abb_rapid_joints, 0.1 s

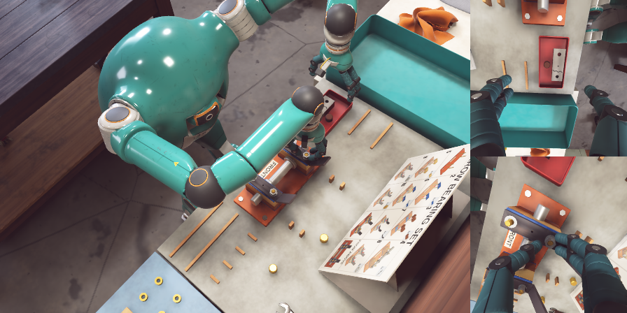R joints 127 35 -71 90 -78 96 -124, 467 48 107, 0 1 -100, 88 47 0, 19, tips 0 -19 145, 12 18 147, -12 17 146. L joints 138 87 -83 117 -62 98 -121, 421 236 176, 0 0 -100, -100 4 0, 115, tips 0 66 145, 12 -65 147, -12 -65 147. Torso joints 366. Base. Camera 816 -483 1209, -39 32 -86, 76 64 -11
T_ROB_R: MoveAbsJ [127.3,35.0,-71.3,89.6,-77.7,96.2,-124.4], vmax, fine, tool0;
T_ROB_R: g_MoveTo 19.2;
T_ROB_R: Set_thumb [0.0,-18.7,145.3];
T_ROB_R: Set_index [11.5,17.8,146.8];
T_ROB_R: Set_middle [-11.5,17.4,146.5];
T_ROB_L: MoveAbsJ [138.4,87.0,-82.7,116.9,-62.0,97.6,-121.1], vmax, fine, tool0;
T_ROB_L: g_MoveTo 114.8;
T_ROB_L: Set_thumb [0.0,66.4,145.2];
T_ROB_L: Set_index [11.5,-65.4,146.5];
T_ROB_L: Set_middle [-11.5,-65.4,146.8];
Set_torso [366.0];
Set_base [0.0,0.0,0.0];

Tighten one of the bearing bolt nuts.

T_ROB_R: MoveAbsJ [126.3,34.7,-70.7,89.7,-78.5,96.5,-139.3], vmax, fine, tool0;
T_ROB_R: g_MoveTo 18.8;
T_ROB_R: Set_thumb [0.0,-19.1,145.0];
T_ROB_R: Set_index [11.5,17.2,146.8];
T_ROB_R: Set_middle [-11.5,16.9,146.4];
T_ROB_L: MoveAbsJ [138.3,87.0,-82.8,117.0,-62.1,97.4,-121.1], vmax, fine, tool0;
T_ROB_L: g_MoveTo 115.1;
T_ROB_L: Set_thumb [0.0,66.8,145.2];
T_ROB_L: Set_index [11.5,-65.8,146.4];
T_ROB_L: Set_middle [-11.5,-65.8,146.7];
